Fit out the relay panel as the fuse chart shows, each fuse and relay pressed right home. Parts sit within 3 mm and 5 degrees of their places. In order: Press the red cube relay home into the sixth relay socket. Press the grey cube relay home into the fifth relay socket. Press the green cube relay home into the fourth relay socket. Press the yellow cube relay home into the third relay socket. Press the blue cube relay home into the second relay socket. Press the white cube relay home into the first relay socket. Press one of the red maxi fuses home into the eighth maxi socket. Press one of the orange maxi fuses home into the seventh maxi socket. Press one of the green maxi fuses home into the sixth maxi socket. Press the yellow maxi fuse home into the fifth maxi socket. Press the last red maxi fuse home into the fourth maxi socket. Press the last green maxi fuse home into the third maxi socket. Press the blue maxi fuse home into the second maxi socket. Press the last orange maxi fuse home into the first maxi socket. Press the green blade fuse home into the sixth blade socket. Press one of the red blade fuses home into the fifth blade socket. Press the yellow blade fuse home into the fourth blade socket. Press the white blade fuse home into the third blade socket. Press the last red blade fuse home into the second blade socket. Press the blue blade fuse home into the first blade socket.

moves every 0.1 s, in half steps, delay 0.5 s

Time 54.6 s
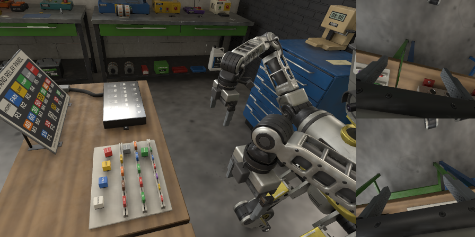C538 R548611408500600500529500404110e595556463 L549610323500600500529500404110e604568278

hold
R500496500 L500496500
R500488500e500488500 L500488500e500488500
R500478500e500476500 L500478500e500476500
R500468500e500466500 L500468500e500466500
R500458500e500462500 L500458500e500460500
R500448500e502456500 L500448500e500456502
R500452500e502456500 L500452500e500456502
R500458500e500458500 L500458500e500458500
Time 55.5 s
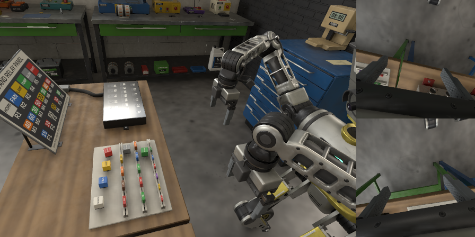C538 R548609408500600500529500404110e595555463 L549608323500600500529500404110e604567278

R500458500e500458500 L500458500e500458500
R500458500e500458500 L500458500e500458500
R500458500e500458500 L500458500e500458500
R500460500e500458500 L500460500e500458500
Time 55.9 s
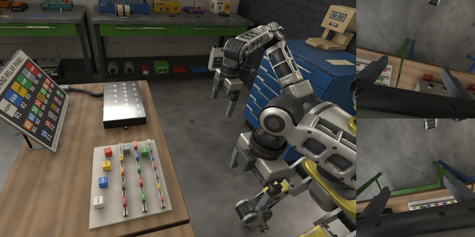C538 R548600408500600500529500404110e596546463 L549599323500600500529500404110e604558279

R500460500e500458500 L500460500e500460500
R500460500e500460500 L500460500e500460500
R500460500e500460500 L500460500e500460500
R500460500e500460500 L500460500e500460500
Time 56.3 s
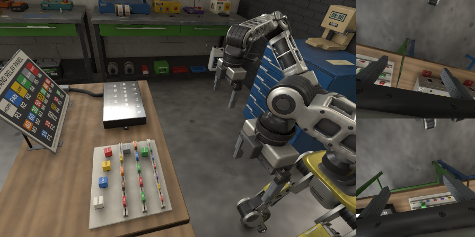C538 R548589408500600500529500404110e596537463 L549588323500600500529500404110e604549279

R500460500e500460500 L500460500e500460500
R500460500e500460500 L500460500e500460500
R500460500e500460500 L500460500e500460500
R500462500e500460500 L500462500e500460500
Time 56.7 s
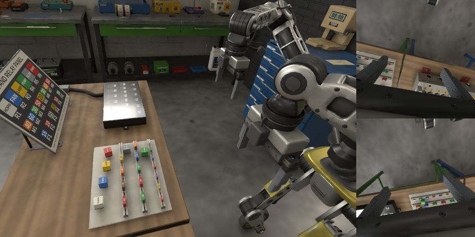C538 R548580408500600500529500404110e596528463 L549579323500600500529500404110e604539279

R500466500e498462500 L500466500e500462498
R500472500e498464502 L500472500e499464496
R500482500e498474502 L500482500e499476496
R500494500
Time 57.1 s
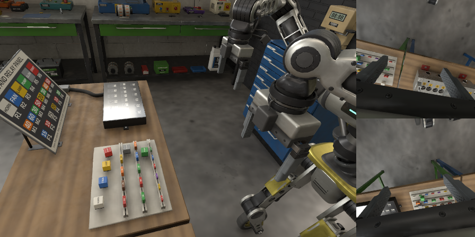C538 R548571408500600500529500404110e596519463 L549570323500600500529500404110e604530279

hold
hold
hold
hold
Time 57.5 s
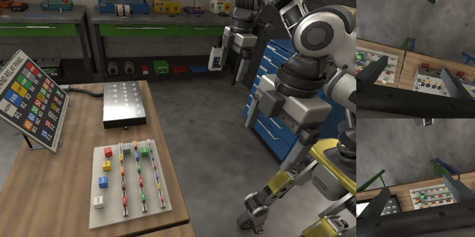C538 R548564408500600500529500404110e595510463 L549564323500600500529500404110e604522279

B500500499
B500500494
B500500484
B500500473
R500500502 B500500463
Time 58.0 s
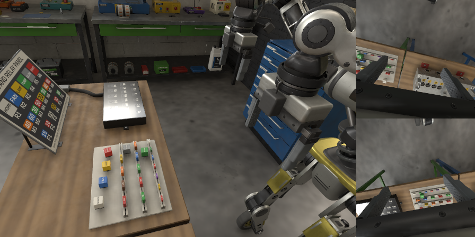C538 R548564408500600500529500404110e595509463 L549563323500600500529500404110e604521278

L498500502 B500500454
R500500502 B500500445
B500500438
B500500433
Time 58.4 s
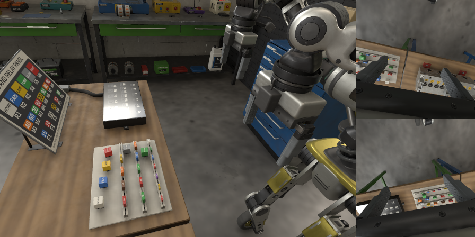C538 R550564412500600500526500403110e598509464 L548563327500600500526500403110e602521280

B500500428
B500500425
R503500501 B500500423
B500500423
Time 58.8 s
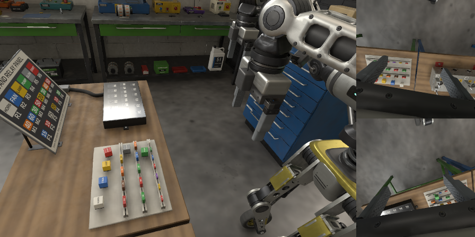C538 R558564428500600500511500401110e612509472 L543563344500600500511500401110e591521288

B500500425
B500500428
B500500433
B500500439
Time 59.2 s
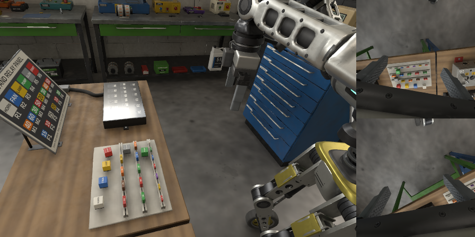C538 R574564449500600500489500401110e636509479 L540563370500600500488500401110e575521305

B500500445
R499498499 B500500453
B500500463
R498500499 B500500473
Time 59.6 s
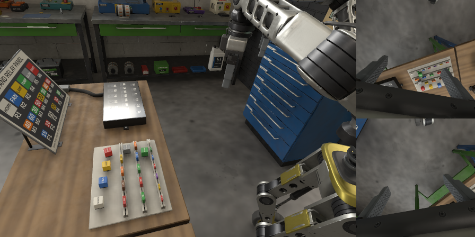C538 R595564466500600500466500406110e663509481 L544563397500600500466500406110e563521326

B500500483
R497500501 L499500497
B505500499
B514500500
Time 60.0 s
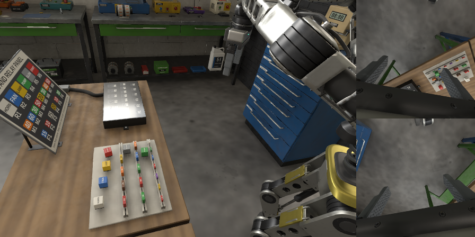C538 R612563474500600500451500413110e682509478 L551563415500600500451500413110e557521343

B524500500
R496502502 B532500501
B541500501
B548500500
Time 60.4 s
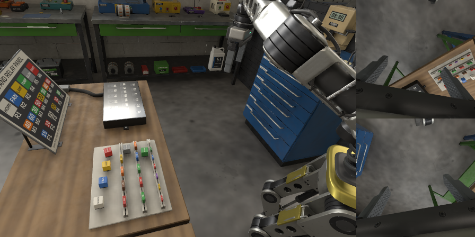C538 R616564476500600500448500415110e688509477 L553563419500600500448500415110e556521348

B554500500
B559500500
B563500501
B566500501
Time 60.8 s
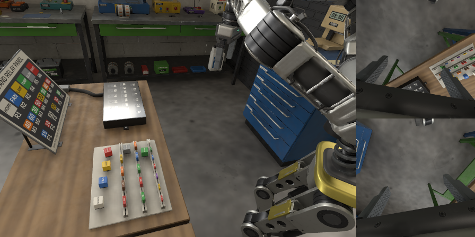C538 R606563482500600500448500415110e680509482 L543563425500600500448500415110e547521353

B567500500
B566500500
B564500501
B561500501
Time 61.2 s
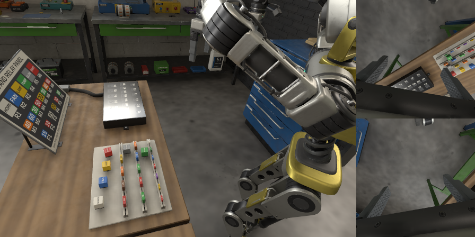C538 R585563495500600500448500415110e660509494 L521563438500600500448500415110e527521365

B557500501
B551500500
B544500500
B536500500
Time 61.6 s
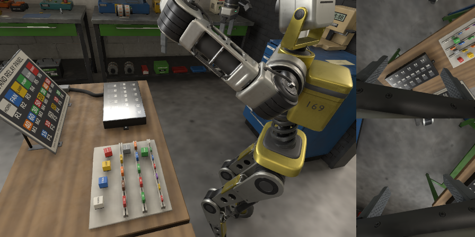C538 R562564509500600500448500415110e634509510 L499563452500600500448500415110e502521381

B528500501
B519500500
B509500500
B502500502
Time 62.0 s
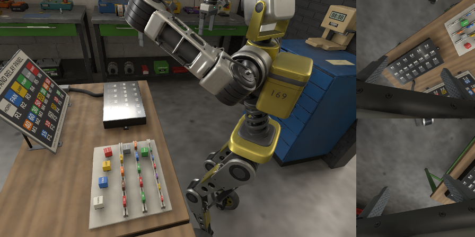C538 R537564523500600500448500415110e612509523 L474563466500600500448500415110e480521394

B499500507
B500500515
B500500523
B501500529
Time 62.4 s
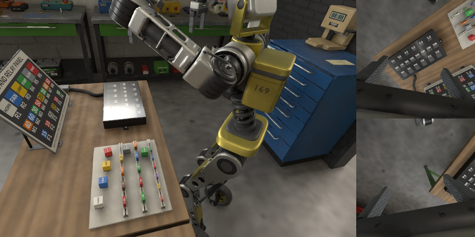C538 R528564529500600500448500414110e600509530 L465563472500600500448500414110e469521400

L500500497 B501500536
R498500499 B500500543
L498500499 B500500549
B500500554
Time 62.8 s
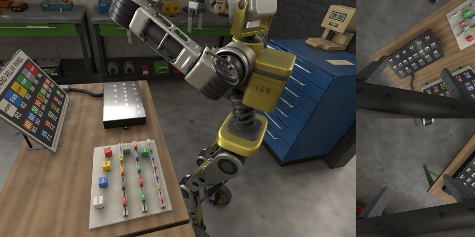C538 R525563528500600500451500413110e598509531 L464563468500600500451500413110e469521398

B500500559
B500500564
B500500569
L499500498 B500500573
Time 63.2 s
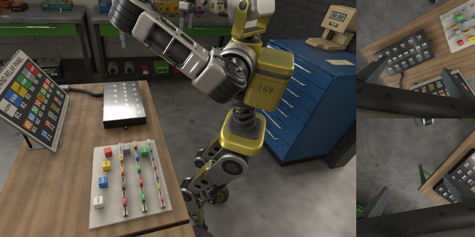C538 R512564521500600500462500408110e585509533 L458563455500600500462500408110e472521387

R499500498 B500500575
B500500578
B500500580
B500500581
